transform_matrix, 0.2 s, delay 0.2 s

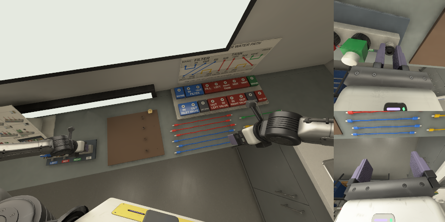R 370 -269 331, 7 5 -100, 52 -85 -1, 94. L 173 499 74, 0 0 -100, 34 -94 0, 22. Base. Head 12 69. Camera 215 12 836, 36 8 -93, 21 -98 0
right matrix: 0.850 0.522 0.065 0.370 0.520 -0.853 0.054 -0.269 0.084 -0.012 -0.996 0.331; gripper: 0.094
left matrix: 0.940 0.341 0.001 0.173 0.341 -0.940 0.001 0.499 0.001 0.000 -1.000 0.074; gripper: 0.022
base: 0.000 0.000 0.000
head: 0.211 1.199

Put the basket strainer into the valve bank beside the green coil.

left matrix: 0.941 0.339 0.001 0.173 0.339 -0.941 0.001 0.499 0.001 0.000 -1.000 0.071; gripper: 0.032
